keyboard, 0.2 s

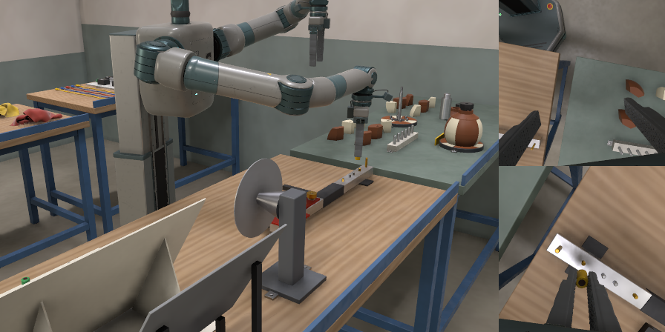R 370 545 1668, -1 100 -1, -21 -1 -98, 17. L 258 279 2003, 0 100 0, 31 0 95, 128. Base. Camera 648, 0 33 94, 100 1 0

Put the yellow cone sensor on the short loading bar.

R> f1 s1 x16 L> s1
